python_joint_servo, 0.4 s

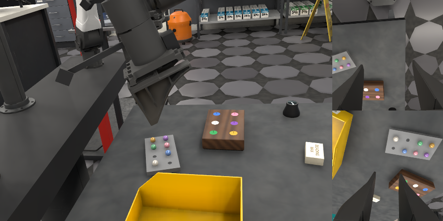R joints 20 0 115 46 93 3, 349 -203 127, 32 6 -95, -28 96 -3, 36. L joints 46 16 88 72 91 43, 269 44 167, 6 -4 -100, 5 100 -3, 75. Camera 452 -651 363, -15 88 -45, 99 11 -10
right.servo_j([0.343, 0.006, 2.011, 0.799, 1.616, 0.052])
right.gripper.move(0.036)
left.servo_j([0.805, 0.276, 1.537, 1.257, 1.592, 0.758])
left.gripper.move(0.075)

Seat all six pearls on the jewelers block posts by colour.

right.servo_j([0.446, -0.045, 2.185, 0.581, 1.619, 0.031])
right.gripper.move(0.026)
